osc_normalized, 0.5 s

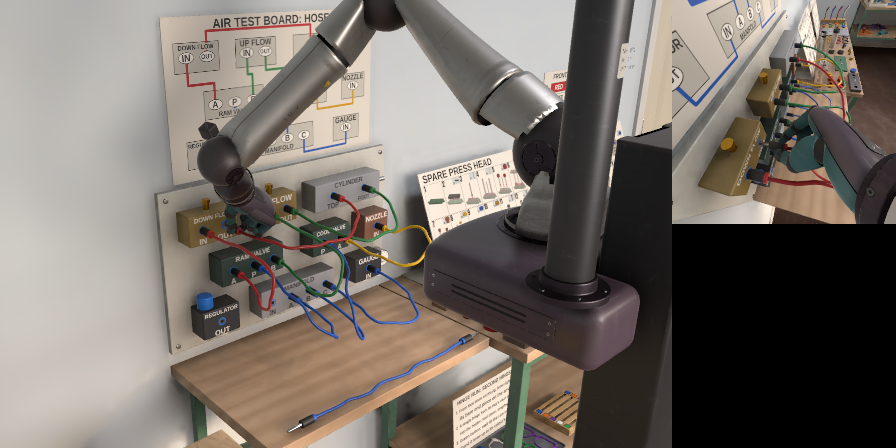R 614 147 1150, 60 7 -80, -7 -99 -14, 0, tips 14 37 124, 16 60 126, 7 45 63, -10 43 56, -22 42 51. Base. Camera -405 790 1604, 71 -61 -35, -66 -75 0

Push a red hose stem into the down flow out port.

[0.021, -0.002, 0.002, -0.001, -0.011, -0.003, 1.00, 0.000, 0.000, 0.000, 0.000, 0.000, 0.000, 0.000, 0.000, 0.000, 0.000, 0.000, 0.000, 0.000, 0.000, 0.000, -0.002, 0.000, 0.000]
